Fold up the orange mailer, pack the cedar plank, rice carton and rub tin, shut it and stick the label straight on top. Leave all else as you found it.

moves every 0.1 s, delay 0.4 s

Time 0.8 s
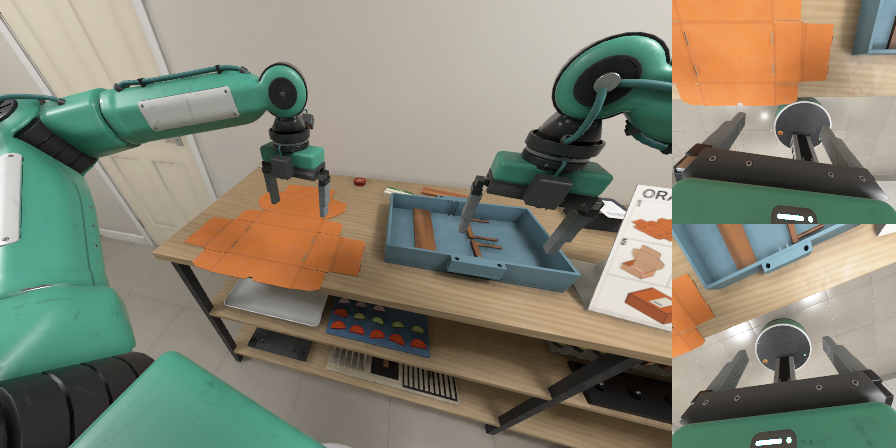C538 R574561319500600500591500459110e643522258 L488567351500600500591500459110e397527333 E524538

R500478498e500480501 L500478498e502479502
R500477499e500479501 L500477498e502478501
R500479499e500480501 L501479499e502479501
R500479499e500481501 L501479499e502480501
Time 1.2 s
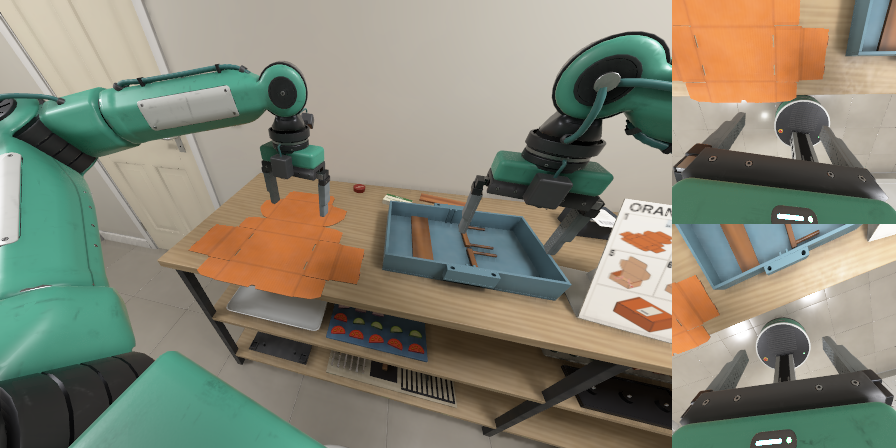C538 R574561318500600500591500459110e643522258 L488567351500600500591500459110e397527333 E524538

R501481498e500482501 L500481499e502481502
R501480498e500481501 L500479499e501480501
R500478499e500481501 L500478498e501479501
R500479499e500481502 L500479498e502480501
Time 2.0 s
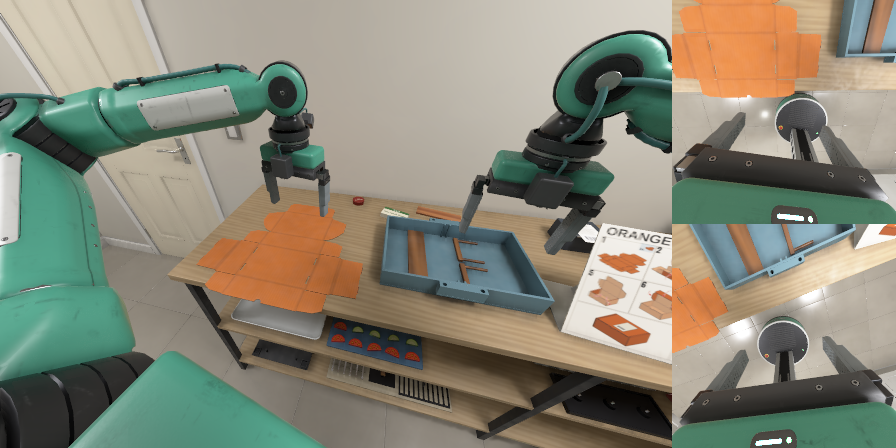C538 R574561319500600500591500459110e643523258 L488567351500600500591500459110e397528333 E524538

Re500495501
L500498499
hold
hold
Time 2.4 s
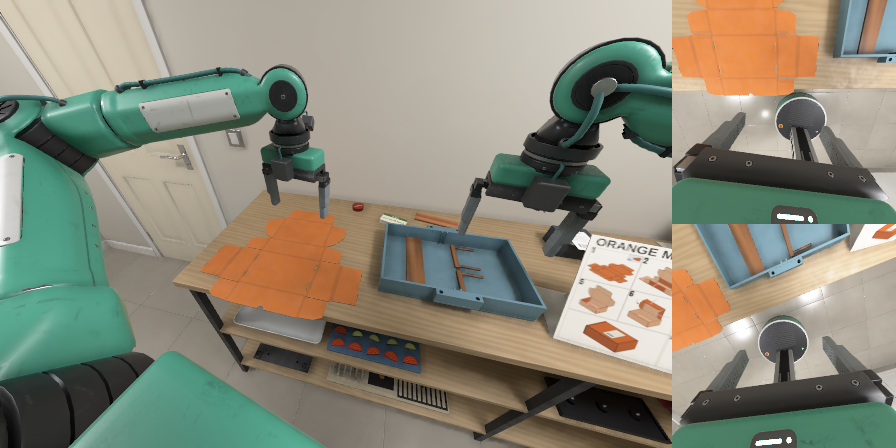C538 R574563319500600500591500459110e644523258 L488569351500600500591500459110e397528333 E524538

hold
E498500
E483500
R501499498 E456501
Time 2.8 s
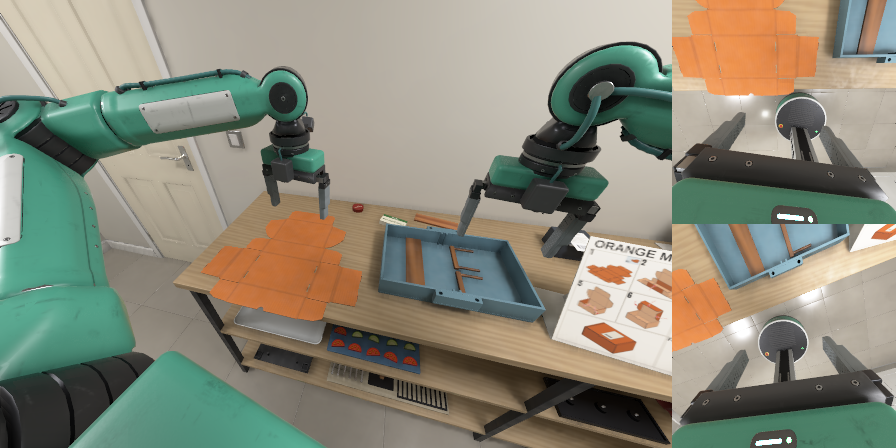C538 R574563319500600500591500459110e643522258 L488569351500600500591500459110e396527333 E524538

E421502
E389503
E367503
E358503
E363503
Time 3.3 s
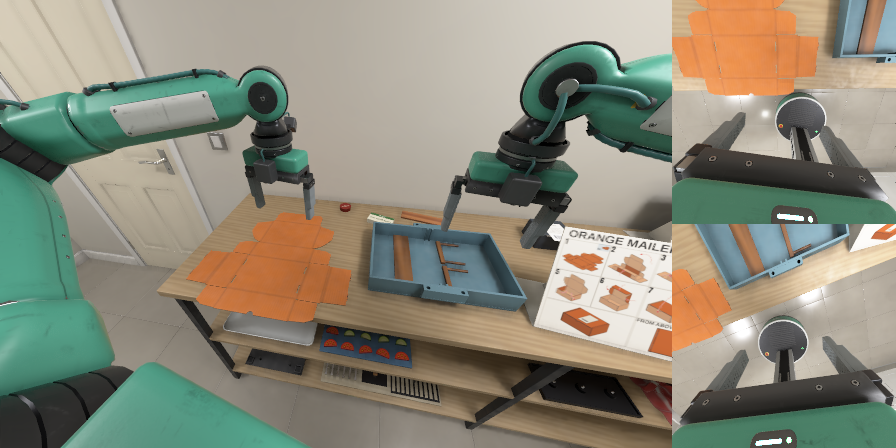C538 R561562327500600500596500473110e638522277 L470569347500600500596500473110e382527316 E516538

E382503
E413502
R501499499 E450501
hold
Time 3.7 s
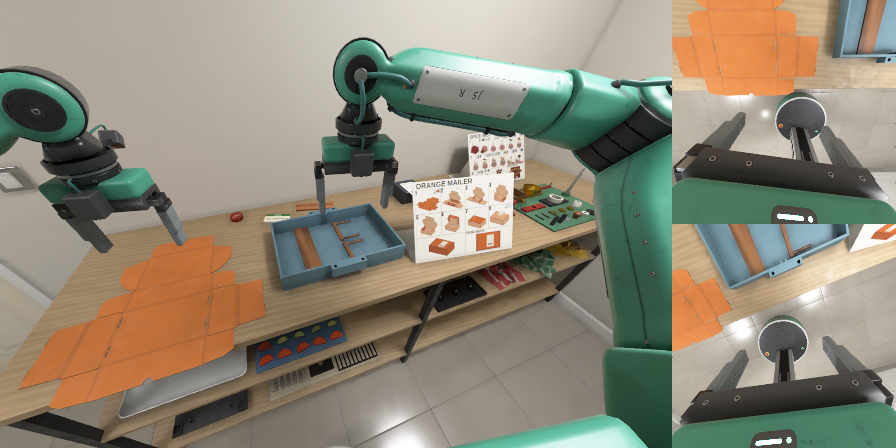C539 R507562341500600500597500523110e599522334 L419568314500600500598500522110e356527245 E487538

hold
hold
hold
hold
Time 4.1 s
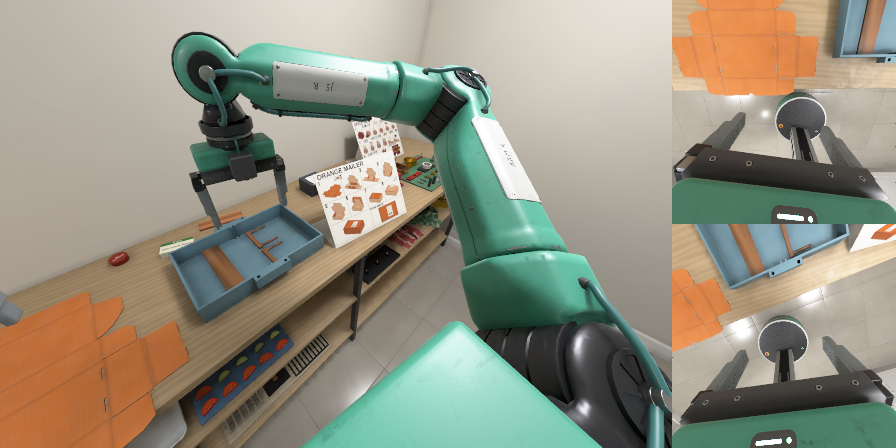C539 R467562333500600500583500556110e555522360 L394568276500600500583500556110e361527189 E466539

hold
B500501500
B500507502
B501518506
B501529509
B501540512
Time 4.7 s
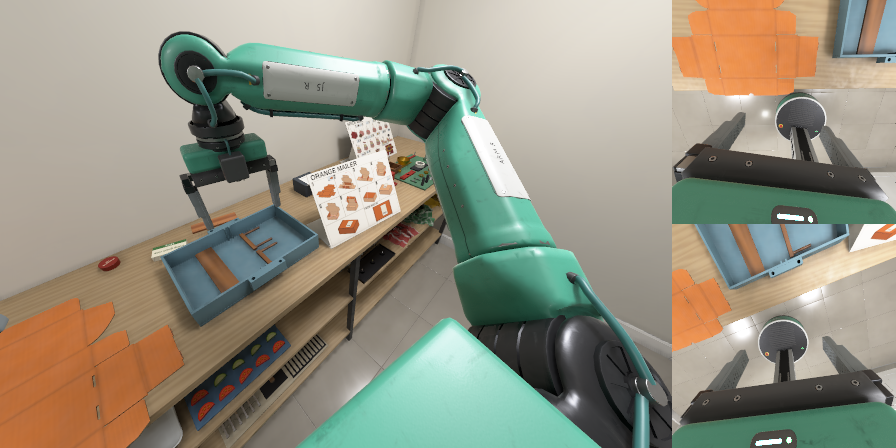C539 R466562332500600500582500557110e554522360 L393568275500600500582500557110e361527188 E466539

B501549515
B501556517
B501563519
B501567520
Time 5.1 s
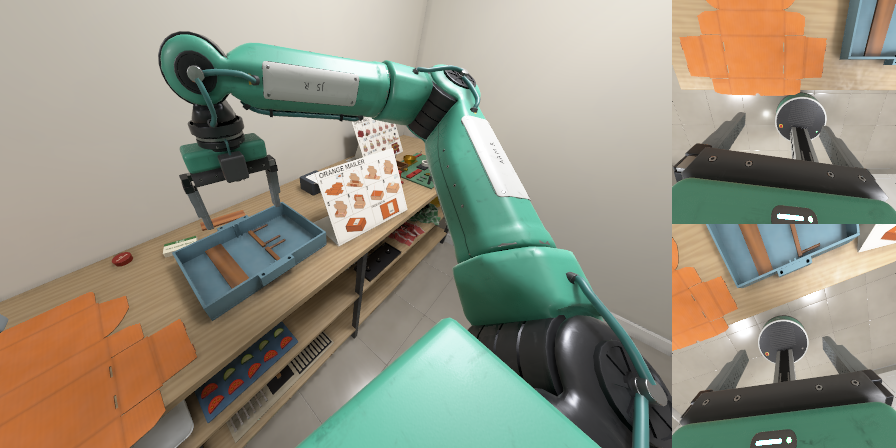C539 R465562332500600499582501557110e555522360 L393568275499600500582501557110e361527189 E466539

B501568521
B501567522
L502499499 B501566521
B501560519
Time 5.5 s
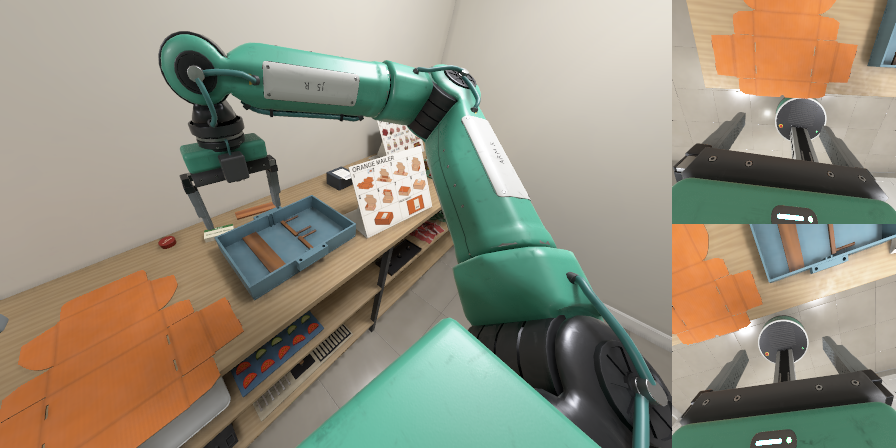C539 R466562332500600499582500557110e553522360 L393568275500600500582500557110e361527187 E466539

B501555517
B501548515
B501539512
B501527508
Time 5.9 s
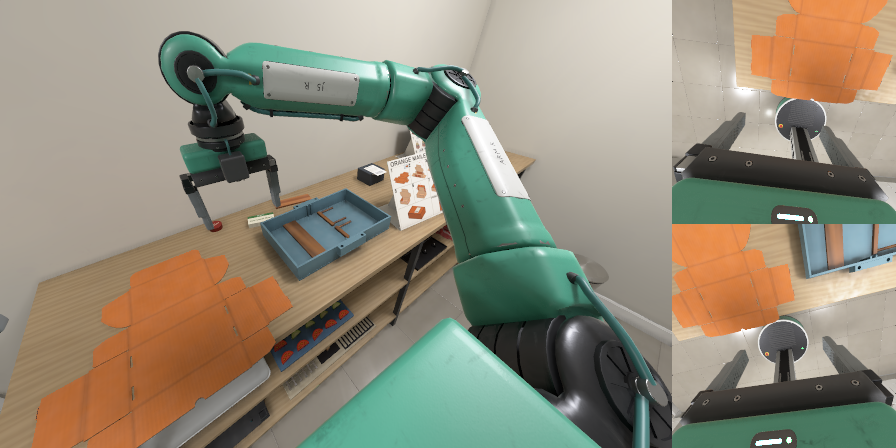C539 R466562332500600500582500557110e555522360 L394568275500600500582500557110e362527188 E466539

B500515505
hold
hold
hold
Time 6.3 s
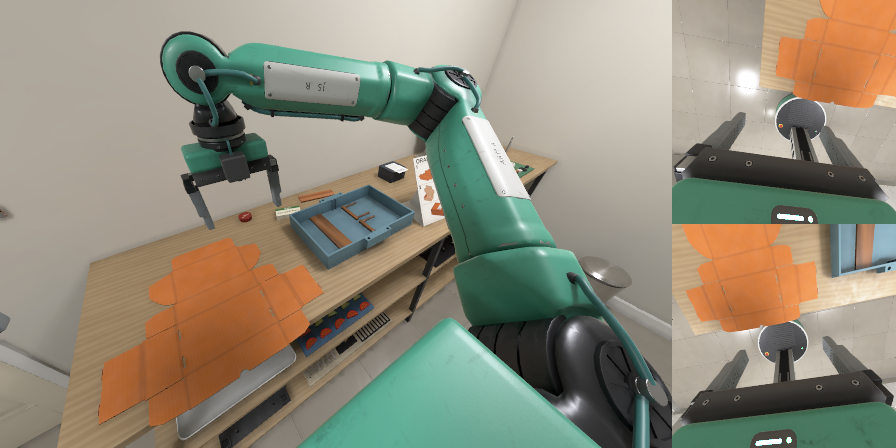C539 R467562333500600500582500557110e556522361 L394568276500600501583500557110e363527189 E466539

hold
hold
R500499498 E505501
E526506
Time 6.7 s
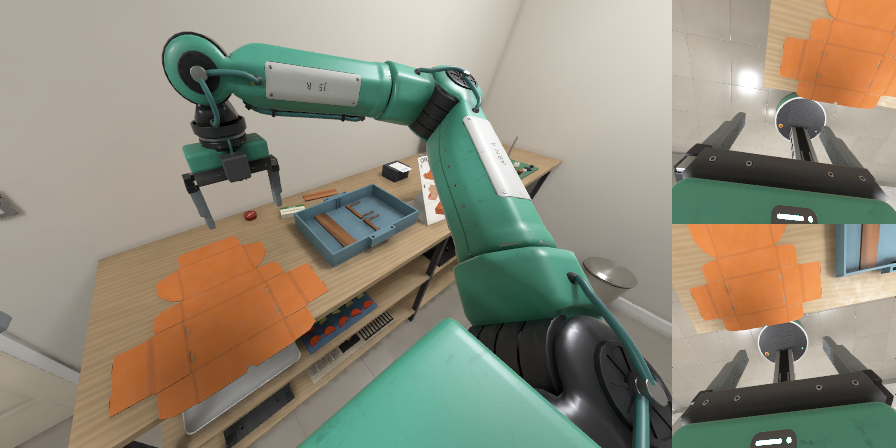C539 R466562333500600499582501557110e553522360 L394568275500600500583500556110e360527188 E466539

E558512
L503498500 E590518
E607521
E605521
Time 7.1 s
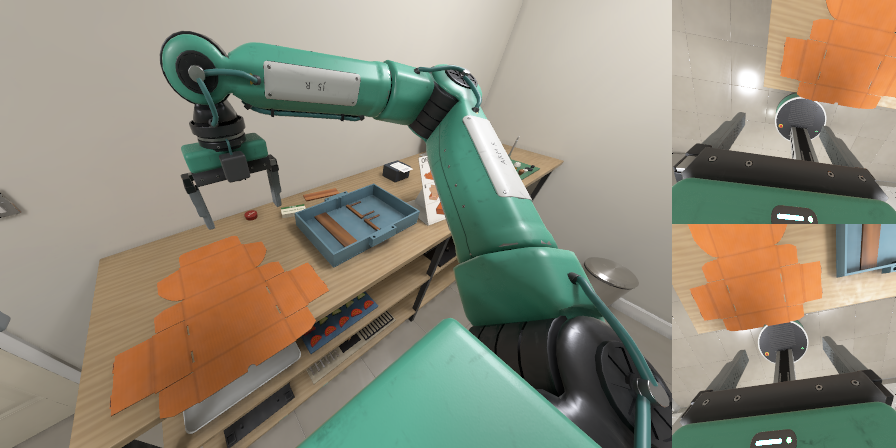C539 R469562334500600500584500555110e557522359 L395568278500600500584500554110e360527192 E467539

E583516
hold
hold
hold
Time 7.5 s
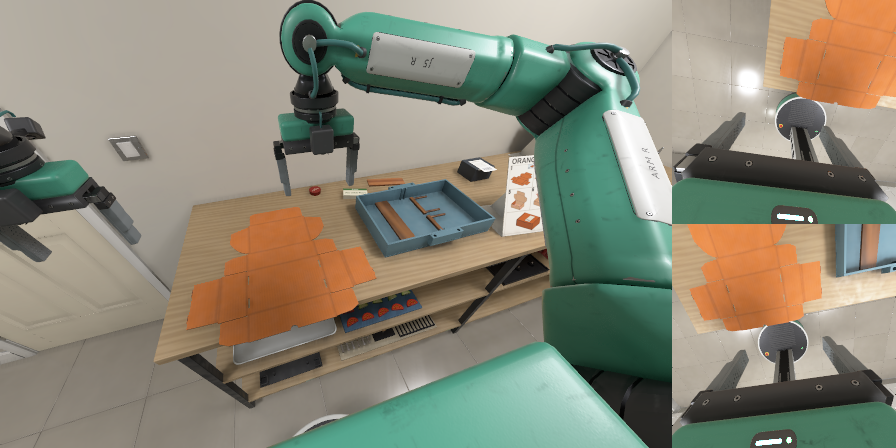C544 R513560341500600500598500518110e604520330 L423566319500600500599500517110e357525254 E490544

hold
hold
hold
hold
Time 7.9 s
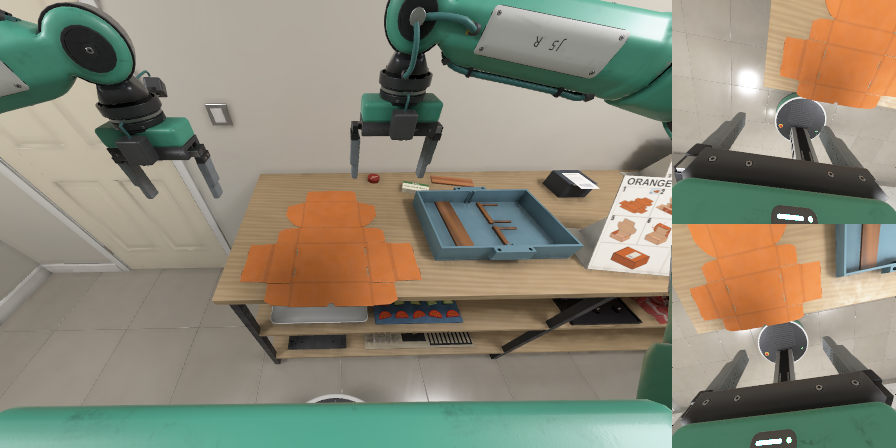C546 R532560339500600500600500501110e619520313 L439565333500600500600500500110e363524279 E500546

R509522513500500500460 L504520514500500500460
R517544527500500500460 L508541530500500500460
R522556536500500500460e511532506 L510552540500500500460
R522556536500500500460e509529505 L510551540500500500460e516512529
R520553532500500500460e507528505 L508549536501500500460e517512528
R520553530501500500460 L507549535501500500460e518514529
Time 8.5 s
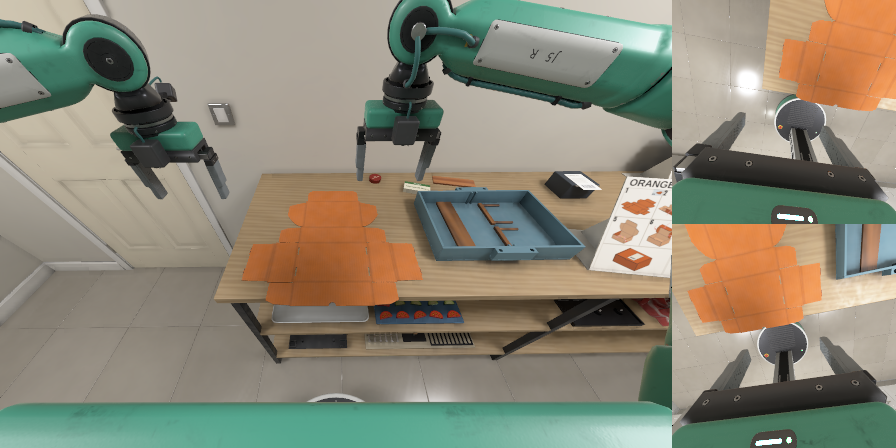C546 R535568345500600500600500501081e622525315 L441574339500600500600500500089e366527285 E500546

R520552531 L507549535501500500470
R520553533 L508550537
R520554534 L508550539
R519553533 L508550538e526523530
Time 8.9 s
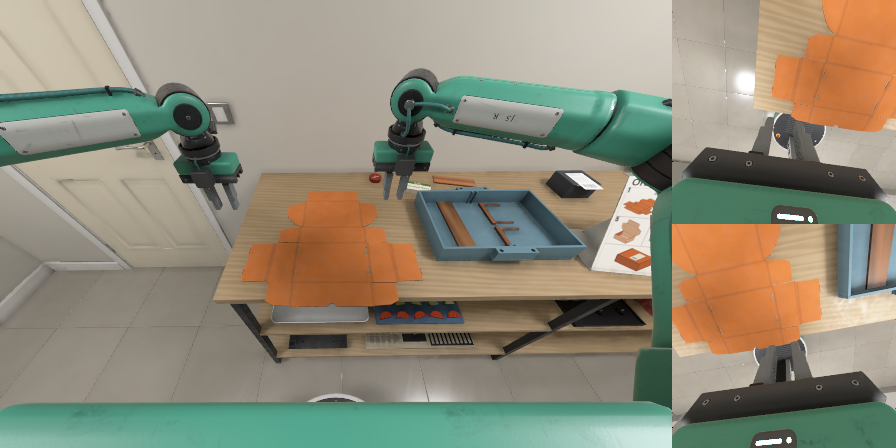C546 R543592359500600499600500501001e625537315 L444595355500600499600500500009e372532296 E500546

R519553532 L508549537e528524529
R519553532 L508549537e530527528
R520553533 L508550538e533529527
R519549531 L507547536
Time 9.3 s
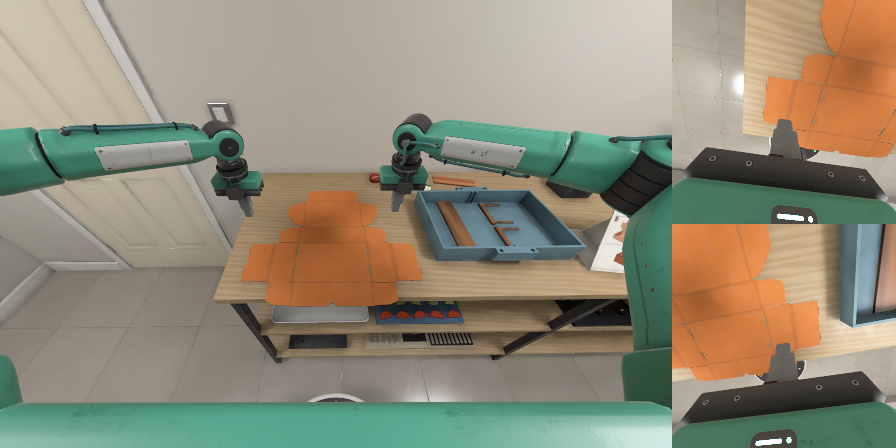C546 R551615374500600499600500501000e625550317 L448617371500600499600500500000e381541308 E500546

R511530519501500499500 L504528522
R503510506 L502509507
R499497499 L500498499
hold
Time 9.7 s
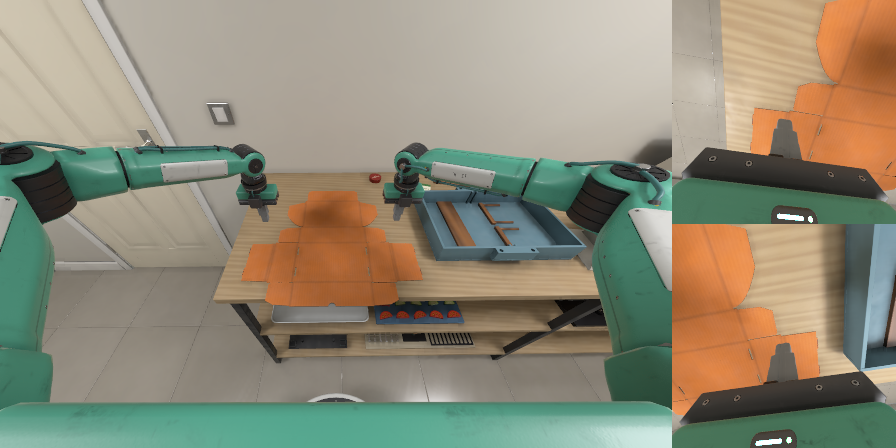C546 R559637388500600499600500501000e621561320 L451638387501600499600499500000e393552318 E500546

hold
L500500500500499501500
R497510501 L500510500
R493527501 L500527500
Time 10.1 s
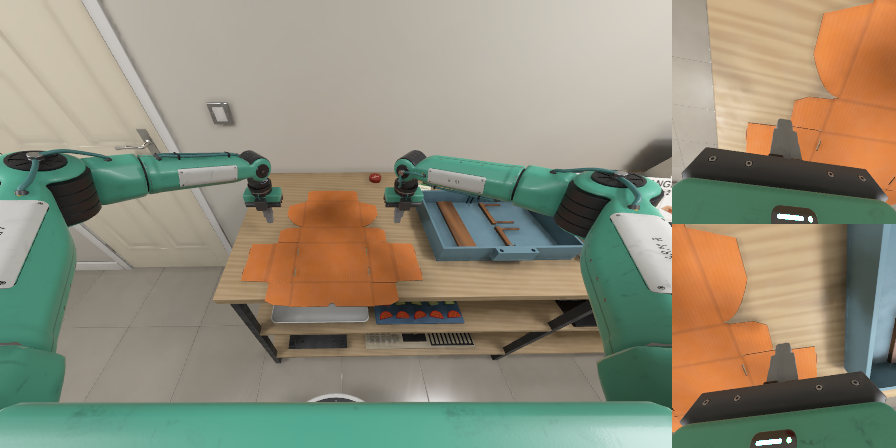C546 R560640390501600500600499501000e620563321 L452640389501600500600499500000e395554320 E500546

R492538501 L500537500
R495536501 L500535500
R499526500e490513503 L500526500e509515505
R501519498e493509502 L500520499501501500500e509510504
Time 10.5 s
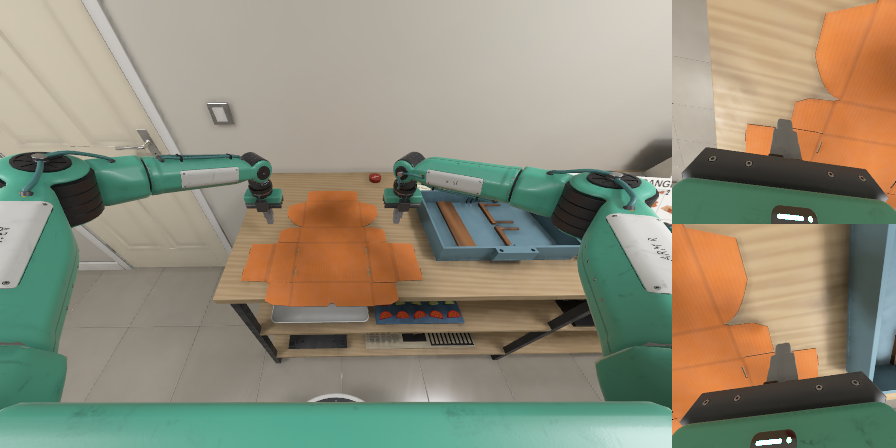C546 R559645390501600500600499501000e617566322 L452646390500600500600500501000e396557321 E500546

R500512497 L501512498e507507503
R500505499 Le503508501
R500505499500499500500
L500505498
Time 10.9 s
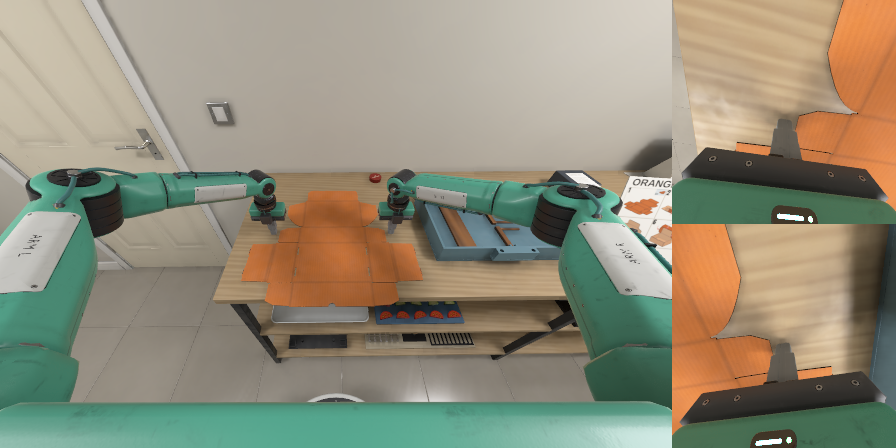C546 R558657391501600500600499501000e615571323 L452658390500600500600500501000e398563321 E500546

hold
R498504499 L502504498
R494503499 L506503498
R491502499 L509502498
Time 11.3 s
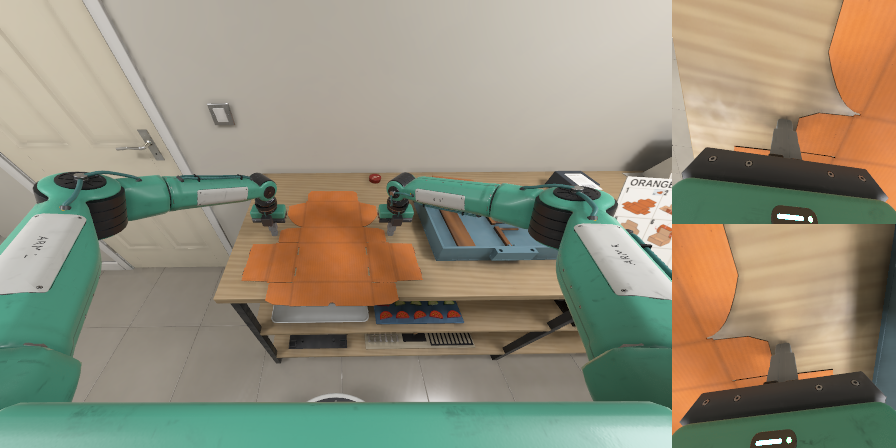C546 R558659391500600500600500501000e614572324 L452659391500600501600500500000e399565323 E500546

R489502499500500501500 L511502498
R491502497 L509502497
R494501494 L507501494
R496502493 L505499493
R497503494 L504496494
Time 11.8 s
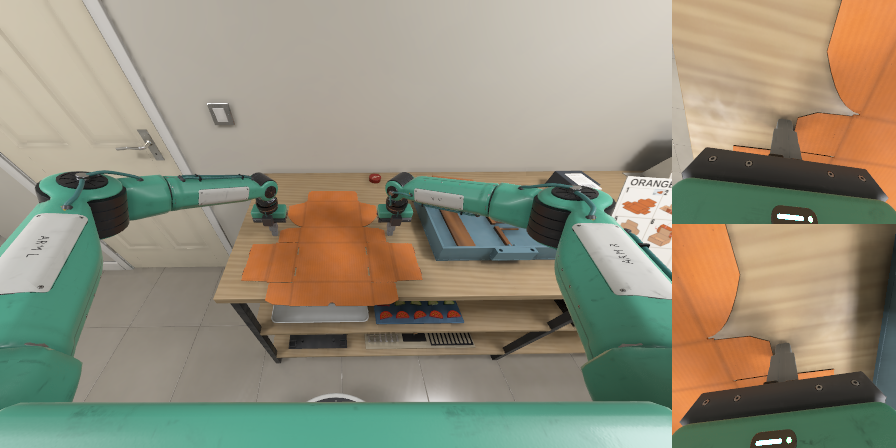C546 R556659391501600500600499501000e612572324 L453659391499600500600501500000e400565323 E500546

R497504495 L504491495500500498500
L506485498500500495500e498494499
L509481499500500489500
L512481499500500483500
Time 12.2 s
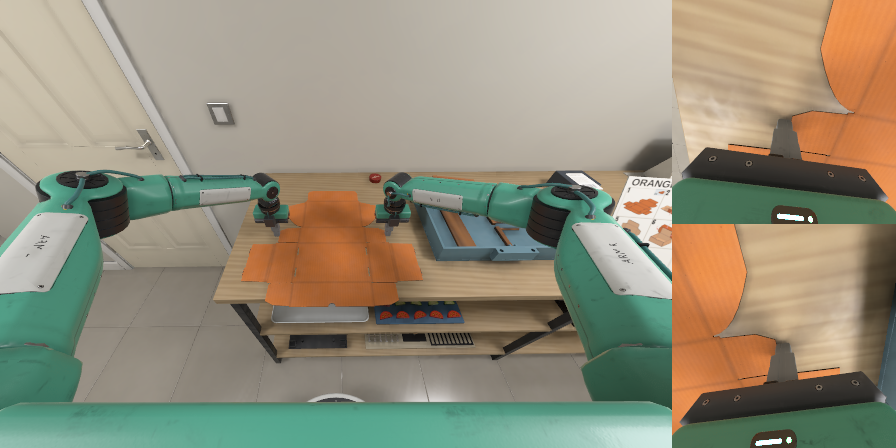C546 R555658390501600501600499501000e613572323 L454659389500600500600500500000e400564322 E500546

R497504495 L515484498500500479500
L520486498500500479500
L525489498500501483500
L530492498500501488500
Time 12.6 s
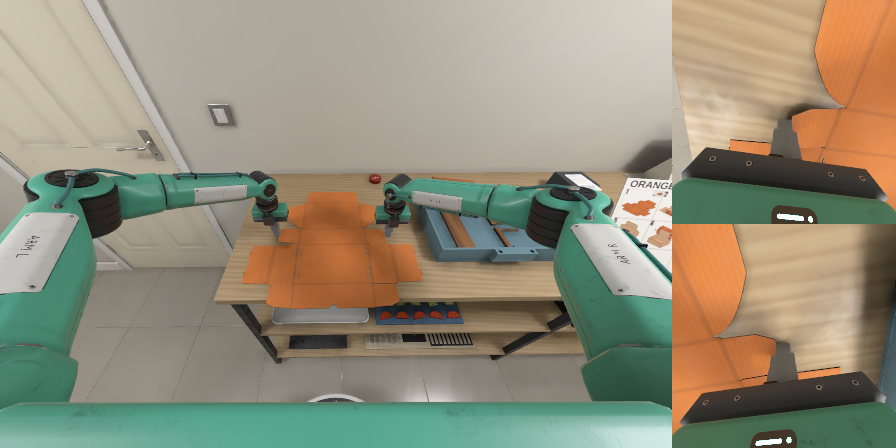C546 R555660390501600501600499501000e613573324 L455655388506600500600494501000e397563321 E500546

L530494500500500494500
L529495500e515501509
L529499499500500500500e520498513
L530503499500500502500
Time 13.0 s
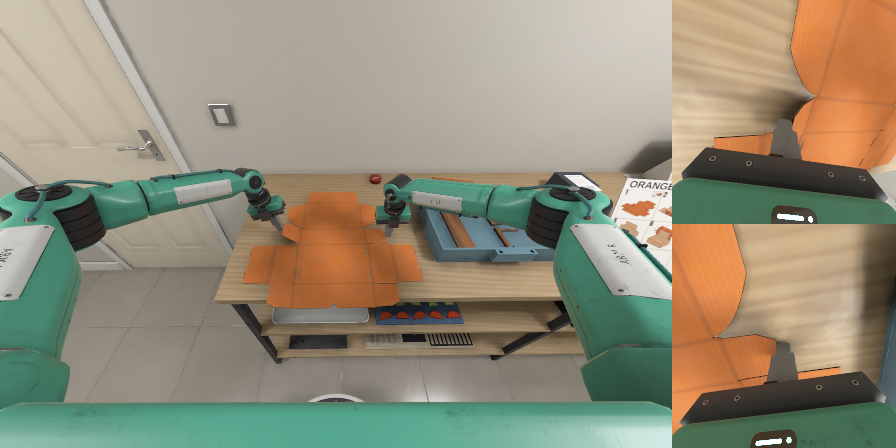C546 R555660390501600501600499501000e613573324 L463649388534594500594466500000e391569316 E500546

L527509499500500505500
L522513500500500507500
L516516499500500509500
R498503495 L511518499500500510500
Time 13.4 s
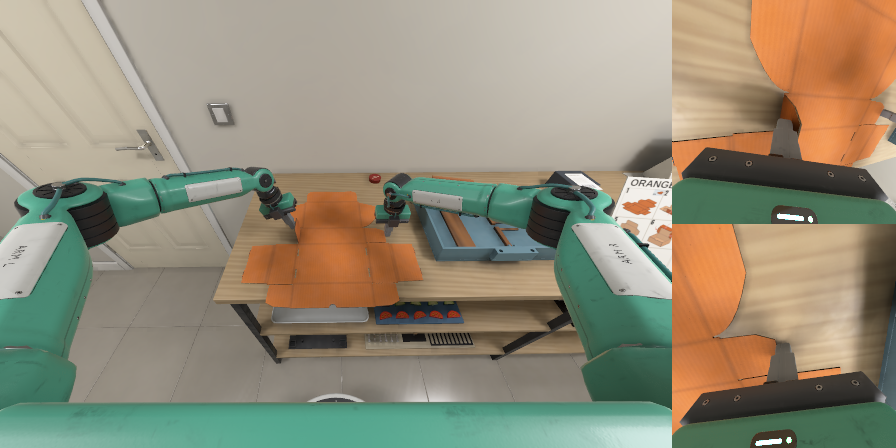C546 R555658390501600501600499501000e613572324 L475646388536593500593464501000e397566321 E500546

R498502495 L506517499500500508500
L503515499
R497500495 L500511499
R497496496
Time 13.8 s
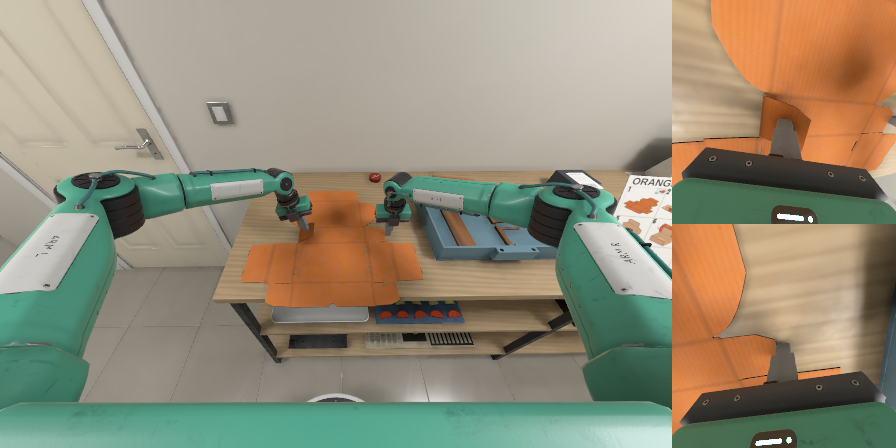C546 R555658390500600501600500501000e613571323 L483651388528596500596472501000e405567325 E500546

R496491498499500502500
R495486500499500505500
R492484500499499510500
R489482500500499516500
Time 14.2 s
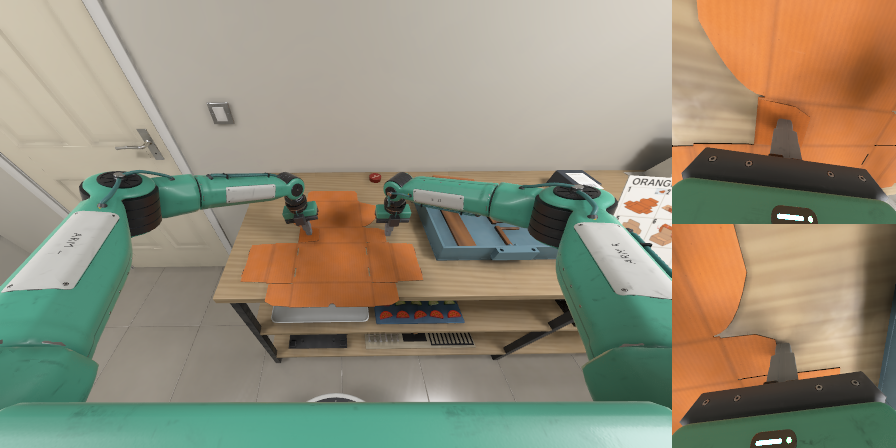C546 R555658390501600501600499501000e613571324 L485656389521598500598479500000e411568328 E500546

R485484499500500520500
R481486499500500521500
R476489499499500517500
R470493499499499512500e494506502
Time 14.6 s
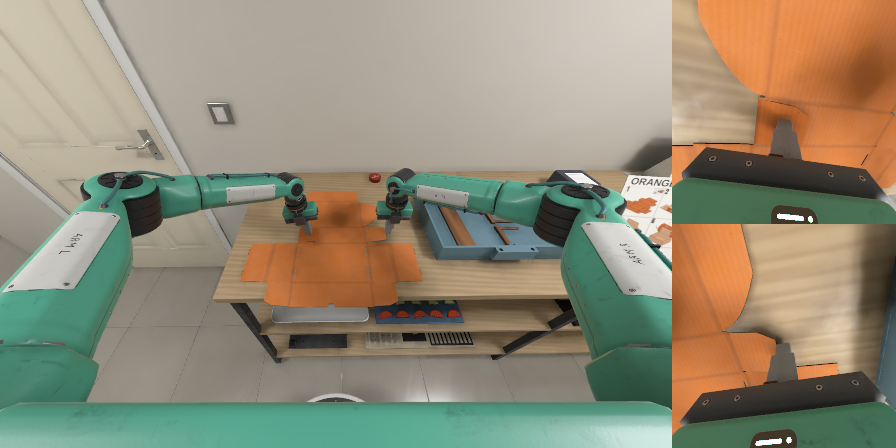C546 R554652390491600500600509501000e618571322 L485656389521598500598479501000e411568328 E500546

R469495500500499506500
R470496499500500503500
R471500499500500500500
R470504500500500497500
